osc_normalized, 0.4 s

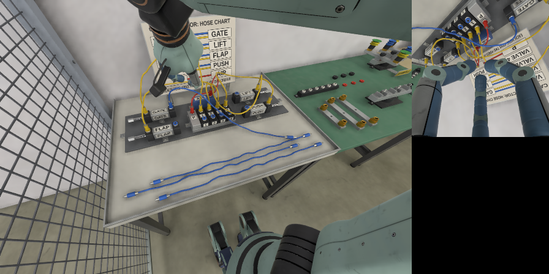R 412 129 336, 50 -19 -85, 83 39 40, 15, tips 0 -16 147, 13 8 147, -13 8 147. Base. Head -17 53. Camera 52 188 553, 58 -18 -80, -29 -96 0

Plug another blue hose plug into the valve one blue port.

[-0.220, -0.601, 0.099, -0.264, 0.334, 0.111, 0.79, 0.000, 0.000, 0.000, 0.000, 0.000, 0.000, 0.000, 0.000, 0.000, 0.000, 0.000, 0.000, 0.000, 0.000]
